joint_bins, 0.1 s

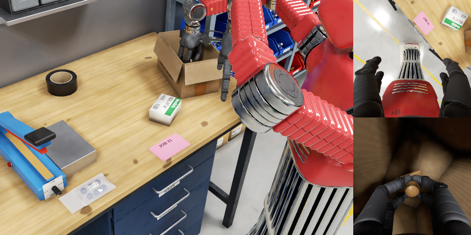R joints 121 81 -125 104 -88 82 148, 425 -499 73, 0 0 -100, 59 80 0, 0, tips 19 -8 146, 18 7 146, -18 7 146, -18 -8 146. L joints 124 17 -83 106 -58 97 2, 346 -6 332, 0 0 -100, 0 -100 0, 126, tips 18 74 147, 18 -74 147, -18 -74 147, -18 74 147. Torso joints 429. Camera 520 894 928, -4 -77 -63, -100 -1 7

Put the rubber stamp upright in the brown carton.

127 128 128 128 127 127 128 0 128 127 128 128 128 128 128 129 129 128 127 128 128 128 128 128 128 128 128 255 128 128 128 128 128 128 128 128 128 128 128 128 128
